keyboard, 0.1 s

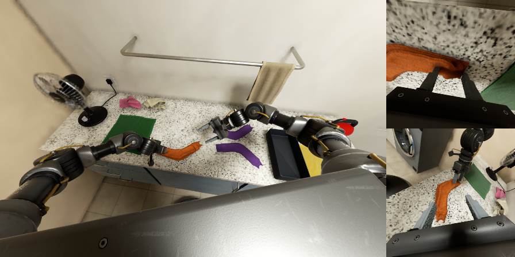R 58 605 373, -81 57 -14, -54 -61 58, 70. L -205 757 365, 11 93 36, -96 0 29, 54. Base. Head -10 55. Camera 1038, 0 82 57, 100 0 0

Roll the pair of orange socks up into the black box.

L> f2
